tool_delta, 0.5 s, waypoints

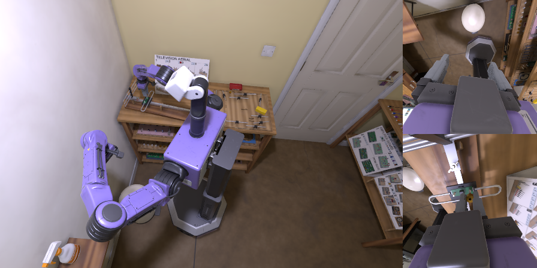R -346 1106 1080, 0 100 0, 22 0 98, 18. L -380 911 421, 0 100 0, 41 0 91, 94. Base. Camera 1233, 5 83 55, 100 -6 0

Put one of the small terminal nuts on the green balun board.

R500500512500500500482 L500500500 B500500500
